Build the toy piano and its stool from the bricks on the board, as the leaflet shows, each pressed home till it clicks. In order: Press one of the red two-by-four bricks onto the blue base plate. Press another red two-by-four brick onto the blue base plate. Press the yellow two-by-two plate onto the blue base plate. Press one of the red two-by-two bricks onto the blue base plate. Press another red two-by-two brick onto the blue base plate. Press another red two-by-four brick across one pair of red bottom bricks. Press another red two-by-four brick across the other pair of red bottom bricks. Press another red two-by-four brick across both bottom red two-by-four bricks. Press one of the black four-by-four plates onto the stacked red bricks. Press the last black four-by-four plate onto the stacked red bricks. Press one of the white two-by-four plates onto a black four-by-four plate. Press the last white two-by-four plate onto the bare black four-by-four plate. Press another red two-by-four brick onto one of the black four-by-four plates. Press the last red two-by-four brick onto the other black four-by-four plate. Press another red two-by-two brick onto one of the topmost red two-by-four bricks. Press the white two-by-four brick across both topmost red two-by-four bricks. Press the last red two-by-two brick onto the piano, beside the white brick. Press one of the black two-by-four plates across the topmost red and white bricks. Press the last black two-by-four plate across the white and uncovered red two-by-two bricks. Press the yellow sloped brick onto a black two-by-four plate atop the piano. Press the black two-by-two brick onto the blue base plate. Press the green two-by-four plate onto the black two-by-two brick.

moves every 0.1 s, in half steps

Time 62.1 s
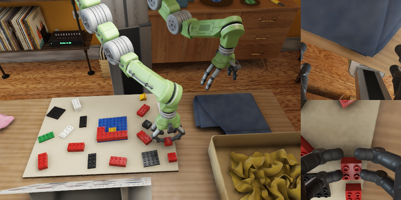C545 R512695396500600500599500515013t518483629i518512628m482521630r482480630e465629457 L573669454500600500410500457126t518574647i518426647m482426647r482574647e532629515

R462460518i500498499m500492497r500508497
R438458526t500502499i500497498m500491496r500509496
R415460533500502500500i500497499m500490496r500510496
R401472538t500502500i500497499
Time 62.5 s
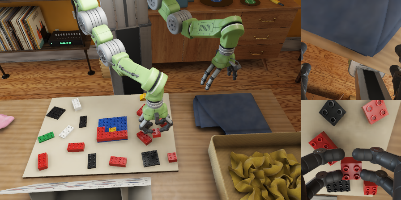C545 R498687402501600499599499514009t518485628i518509627m482521630r482480630e456636464 L573669454499600500410499457126t518574647i518426647m482426647r482574647e532629515

R397486538502504502500t500501500
R395496541502504502500t500499500i500500501m500491496r500509496
R395500541502504502500t500497502i500509504m500495500r500504500
R403506538t500497503
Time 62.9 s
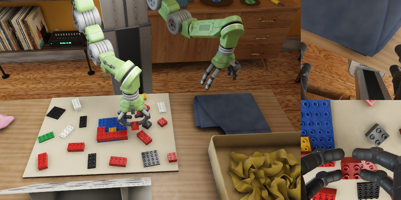C545 R477686410501600499599499511013t518484629i518512629m482521631r482480631e443643475 L573669454499600500410500457126t518574647i518426647m482426647r482574647e532629515

R421512530i500507503m500494500r500505500e460510540
R442514522500502502500m500494499r500506499e473506529
R461512516m500493498r500506498e482504518
R477508510r500507497
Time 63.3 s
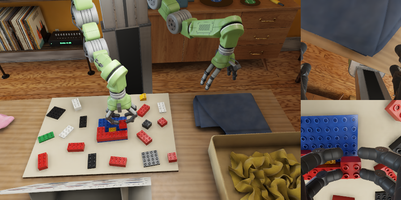C545 R466688414501600499599499511018t518483631i518517631m482520633r482480633e436645483 L573669454500600500410500457126t518574647i518426647m482426647r482574647e532629515

Rm500492496r500508496
hold
Rm500491496r500509496
Rm500490495r500509495
Rr500510495
Rm500489494r500511494
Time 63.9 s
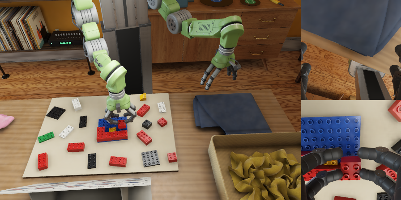C545 R465688414500600499599500511018t518483631i518517631m482520633r482480632e436645483 L573669454500600500410500457126t518574647i518426647m482426647r482574647e532629515

R500502502502500502500
R504510504506500501500m500488493r500512493
R504516504
R500520502m500487493r500513493e502516498
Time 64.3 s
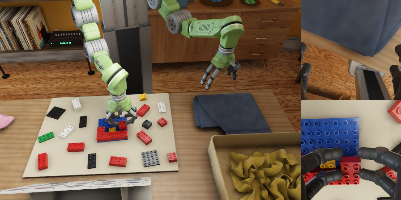C545 R466691415500600502599500511018t518483631i518517631m482520632r482480632e436645482 L573669454500600500410500457126t518574647i518426647m482426647r482574647e532629515

R500520498m500487492r500513492
R500518496m500486492r500514492
R498514498
R498512500m500485492r500515492
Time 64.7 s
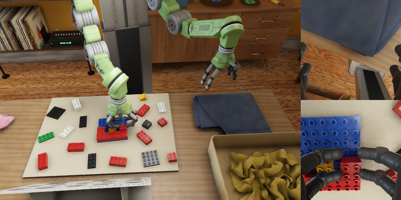C545 R466695414500600502599500511018t518483631i518517631m482520632r482480632e436648482 L573669454500600500410500457126t518574647i518426647m482426647r482574647e532629515

R498512502m500485491
R498518504500500500500m500484491r500516491
R498526504504500502500r500517491
R496530504m500483491r500518491
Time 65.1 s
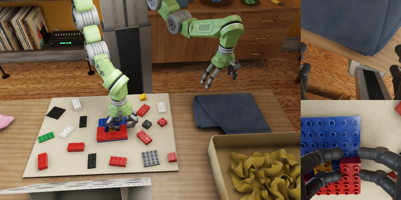C545 R466697414499600502599500510018t518483631i518517631m482520629r482479629e436648482 L573669454500600500410500457126t518574647i518426647m482426647r482574647e532629515

R497528506502500500500r500519492
R497526506498500500500m500482493r500520493
R497524506498500500500m500481494r500521494
R497524506m500480494
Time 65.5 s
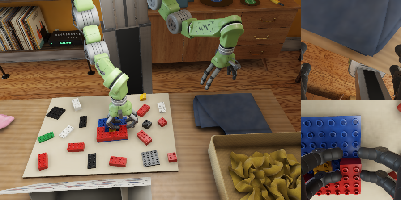C545 R466697414500600498599500510018t518483631i518517631m482521629r482479629e436650484 L573669454500600500410500457126t518574647i518426647m482426647r482574647e532629515

Rr500522494
Rm500479494r500523494
Rt500497500i500504500m500482495r500520495
R496514504508500501500t500491500i500510500m500488497r500514496
R498500502510500501500t500489500i500511500m500492497r500510497
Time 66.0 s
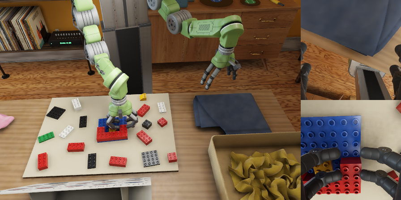C545 R466697414500600499599500510030t518477631i518522631m482521630r482479630e436650484 L573669454500600500410500457126t518574647i518426647m482426647r482574647e532629515

R498496502m500494497r500508497
Rm500495497r500507497
Rm500497498r500505497
R498496504m500498498r500503498
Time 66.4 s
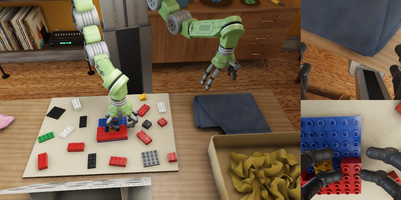C545 R466697414500600502599500510041t518471631i518528631m482521630r482480630e436649482 L573669454500600500410500457126t518574647i518426647m482426647r482574647e532629515

R498492502m500500498r500501498
R500488502m500501499r500499498
R505482508500504500500m500502500r500498499
R512476515500508500500m500504501r500495501
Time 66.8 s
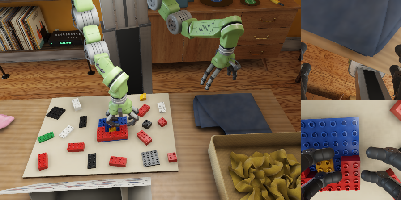C545 R467694415500600502600500508042t518471631i518528631m482522629r482479628e436648482 L573669454500600500410500457126t518574647i518426647m482426647r482574647e532629515

R525478532500522500500m500506502r500493502
R541484552498540500500r500494502
R557490567498558500500m500504501r500496501
R564494574500570500500
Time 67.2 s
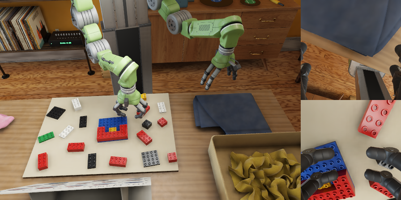C545 R477691426500600501597500475042t518471631i518528631m482528631r482472630e437649488 L573669454500600500410500457126t518574647i518426647m482426647r482574647e532629515

R559494569500566500500
R550496561500554500500r500499500
R537496545500536500500
R525498530500520498500
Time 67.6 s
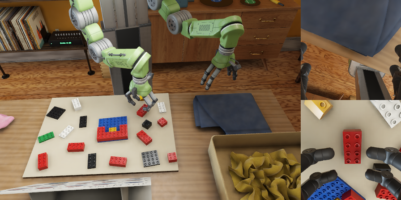C545 R486690437499600500583501445042t518471631i518528631m482529631r482472630e439651492 L573669454500600500410500457126t518574647i518426647m482426647r482574647e532629515

R512498515502508498500
R503500506
hold
R498500502500500500500
hold
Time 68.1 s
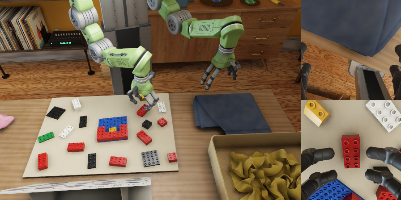C545 R488690439500600500581501441042t518471631i518528631m482529631r482471630e439652493 L573669454500600500410500457126t518574647i518426647m482426647r482574647e532629515

hold
R498512498500498500500
R495528494498494498500
R495534494498494498500
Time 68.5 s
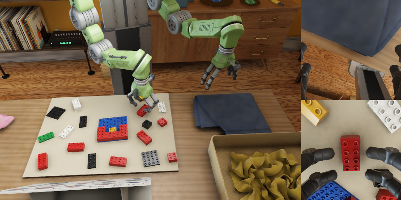C545 R488694438500600500583500444042t518471631i518528631m482529631r482471630e439653493 L573669454500600500410500457126t518574647i518426647m482426647r482574647e532629515

R496530498
R498522500
R498514502500500500500
R498508502
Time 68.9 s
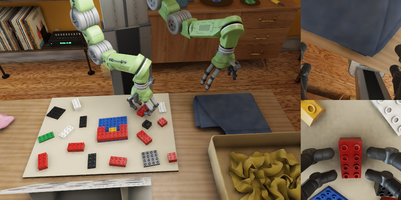C545 R487698438500600500583500444042t518471631i518528631m482529631r482471630e438655493 L573669454500600500410500457126t518574647i518426647m482426647r482574647e532629515

hold
hold
Rt500502500i500498500m500498500r500501500
Rt500506500i500495500m500495500r500505500
Ri500495500
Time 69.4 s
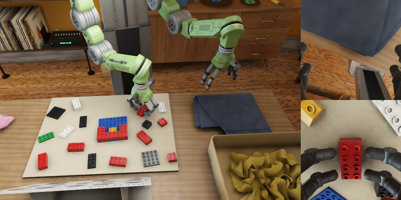C545 R487699437500600500583500444035t518475631i518526631m482526631r482474630e438655493 L573669454500600500410500457126t518574647i518426647m482426647r482574647e532629515

Ri500495500m500495500r500505500
Rt500502500i500495500m500495500r500505500
Ri500495500m500495500r500505500
Rt500502499i500497500
Rt500503500i500500499m500499500r500500501
